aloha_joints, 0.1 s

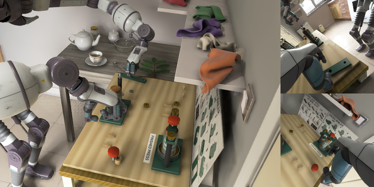R joints 104 70 -77 119 69 -60 32, 687 -276 231, 2 1 -100, 93 37 2, 29, tips 24 24 134, 25 92 135, 8 54 93. L joints 95 68 -86 95 120 -67 -83, 622 354 48, -1 -2 -100, 16 99 -2, 25, tips 24 -27 133, 25 -89 135, 8 -54 93. Torso joints 452. Base. Camera 936 -907 841, -16 80 -58, 97 24 6
[1.664, 1.181, -1.499, 1.661, 2.093, -1.174, -1.457, 0.21, 0.024, -0.027, 0.133, 0.025, -0.089, 0.135, 0.008, -0.054, 0.093, 1.822, 1.217, -1.344, 2.076, 1.199, -1.047, 0.551, 0.24, 0.024, 0.024, 0.134, 0.025, 0.092, 0.135, 0.008, 0.054, 0.093, 0.452, 0.000, 0.000, 0.000]

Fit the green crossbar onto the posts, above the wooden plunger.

[1.659, 1.180, -1.499, 1.661, 2.088, -1.167, -1.460, 0.21, 0.024, -0.027, 0.133, 0.025, -0.089, 0.135, 0.009, -0.054, 0.093, 1.822, 1.217, -1.344, 2.075, 1.199, -1.046, 0.551, 0.24, 0.024, 0.024, 0.134, 0.025, 0.092, 0.135, 0.008, 0.054, 0.093, 0.452, 0.000, 0.000, 0.000]
